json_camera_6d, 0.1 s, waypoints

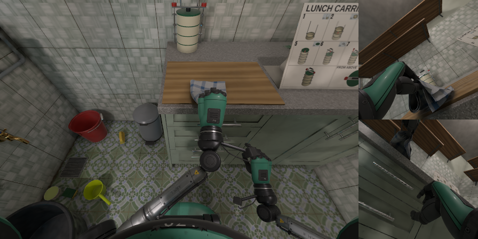R 292 137 572, 0 -45 89, 1 -89 -45, 24, tips 15 20 124, 15 74 125, 7 43 74, -10 41 66, -21 39 60. L 118 -84 435, 12 -54 83, -1 84 55, 0, tips 15 -41 126, 16 -55 127, 6 -45 63, -10 -42 56, -22 -42 51. Base. Head 0 45. Camera 1288, 0 -61 -79
{"right": {"position": [0.292, 0.137, 0.572], "rotation": [-1.000, -0.010, -0.007, 0.013, -0.895, -0.446], "gripper": 0.024, "thumb": [0.015, 0.020, 0.124], "index": [0.015, 0.074, 0.125], "middle": [0.007, 0.043, 0.074], "ring": [-0.010, 0.041, 0.066], "little": [-0.021, 0.039, 0.060]}, "left": {"position": [0.118, -0.084, 0.435], "rotation": [0.993, 0.073, -0.091, -0.012, 0.838, 0.545], "gripper": 0.000, "thumb": [0.015, -0.041, 0.126], "index": [0.016, -0.055, 0.127], "middle": [0.006, -0.045, 0.063], "ring": [-0.010, -0.042, 0.056], "little": [-0.022, -0.042, 0.051]}, "base": [0.000, 0.000, 0.000], "head": [0.000, 0.786]}

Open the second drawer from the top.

{"right": {"position": [0.292, 0.137, 0.572], "rotation": [-1.000, -0.011, -0.010, 0.014, -0.896, -0.445], "gripper": 0.030, "thumb": [0.015, 0.013, 0.126], "index": [0.016, 0.082, 0.127], "middle": [0.006, 0.045, 0.085], "ring": [-0.010, 0.039, 0.071], "little": [-0.021, 0.038, 0.061]}, "left": {"position": [0.118, -0.083, 0.436], "rotation": [0.993, 0.073, -0.092, -0.011, 0.838, 0.546], "gripper": 0.000, "thumb": [0.017, -0.065, 0.117], "index": [0.021, -0.030, 0.115], "middle": [0.006, -0.045, 0.063], "ring": [-0.010, -0.042, 0.056], "little": [-0.021, -0.041, 0.051]}, "base": [0.000, 0.000, 0.000], "head": [0.000, 0.786]}
